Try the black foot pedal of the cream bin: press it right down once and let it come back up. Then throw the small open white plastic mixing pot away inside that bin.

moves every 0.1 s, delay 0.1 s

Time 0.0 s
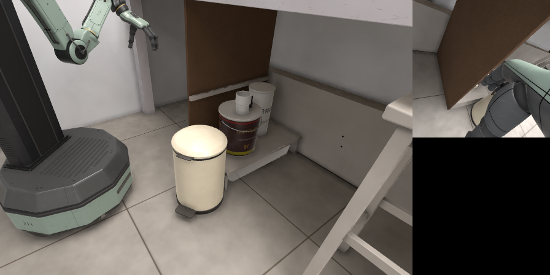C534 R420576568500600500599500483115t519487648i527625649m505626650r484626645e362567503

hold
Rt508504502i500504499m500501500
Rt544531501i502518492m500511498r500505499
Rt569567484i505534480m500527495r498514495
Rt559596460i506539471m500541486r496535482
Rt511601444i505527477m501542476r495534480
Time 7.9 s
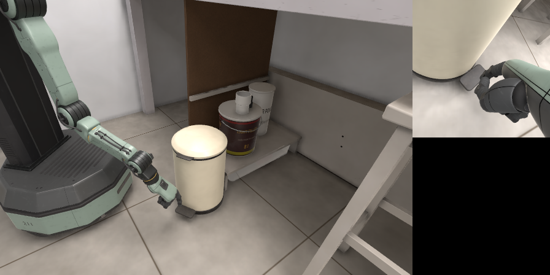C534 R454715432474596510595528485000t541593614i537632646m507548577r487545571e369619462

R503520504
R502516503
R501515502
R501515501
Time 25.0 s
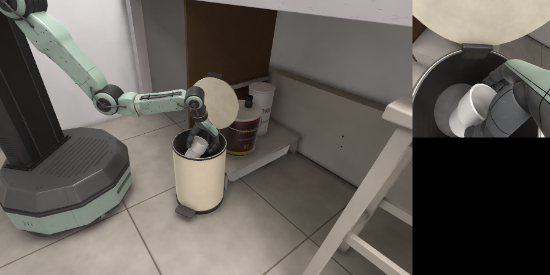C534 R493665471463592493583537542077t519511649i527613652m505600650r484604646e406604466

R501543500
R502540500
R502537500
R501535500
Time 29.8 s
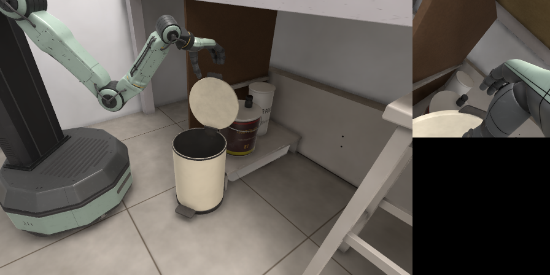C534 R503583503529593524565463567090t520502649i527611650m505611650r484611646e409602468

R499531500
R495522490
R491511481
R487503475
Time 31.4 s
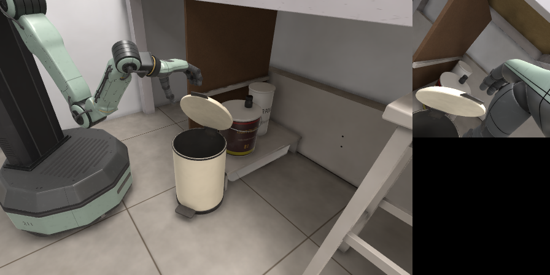C534 R479589456532591526562459567090t520502649i527611650m505611650r483611645e392609448

hold
hold
hold
hold
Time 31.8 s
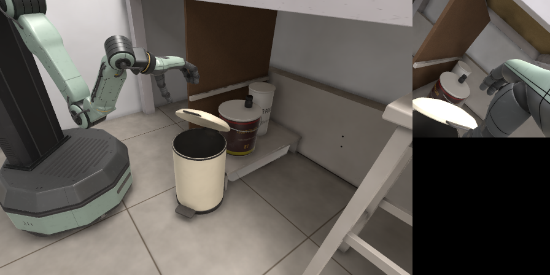C534 R477586453531591526562460567090t520502649i527611650m505611650r483611645e393608445

hold
hold
hold
hold
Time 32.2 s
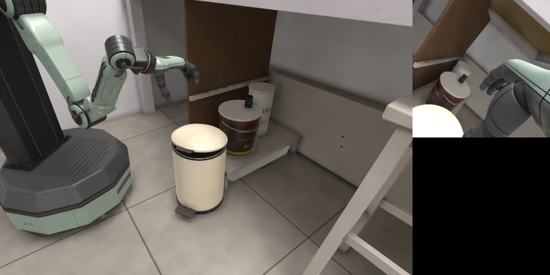C534 R477586453531592526563460567090t520502649i527611650m505611650r483611645e393607445

hold
hold
hold
hold
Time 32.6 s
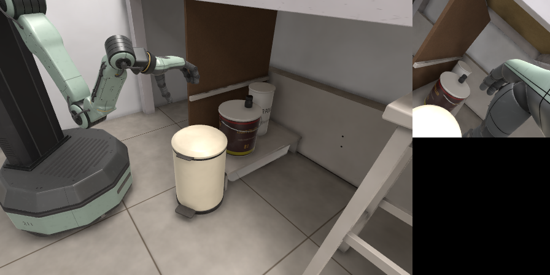C534 R477586453531592526563460567090t520502649i527611650m505611650r483611645e393607445

hold
hold
hold
hold
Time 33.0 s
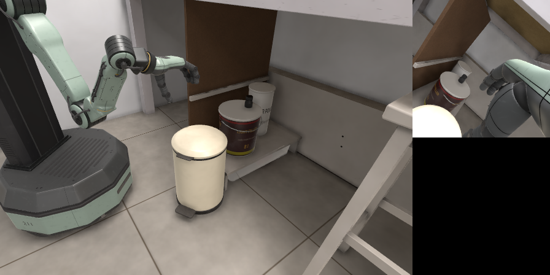C534 R477586453531592526563460567090t520502649i527611650m505611650r483611645e393607445

done
